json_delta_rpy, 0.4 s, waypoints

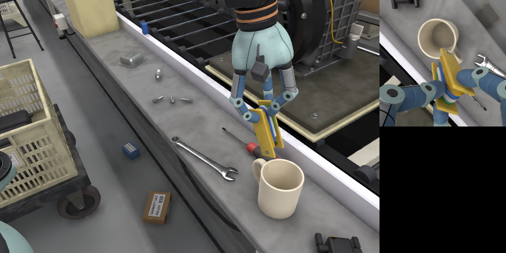R 385 375 217, 20 -5 -98, -87 45 -20, 21, tips 0 -6 143, 24 12 145, -21 10 145. Camera 369 -41 521, -23 73 -64, 97 24 -7

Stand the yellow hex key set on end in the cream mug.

{"arm": {"position": {"x": 34.6, "y": -31.1, "z": 2.4}, "rotation": {"roll": 3.0, "pitch": 10.4, "yaw": -10.0}, "grip": 0.05, "thumb": {"thumb_x": 0.0, "thumb_y": 9.0, "thumb_z": -5.0}, "index": {"index_x": -36.9, "index_y": -13.9, "index_z": -23.9}, "middle": {"middle_x": 37.0, "middle_y": -11.0, "middle_z": -24.0}}}
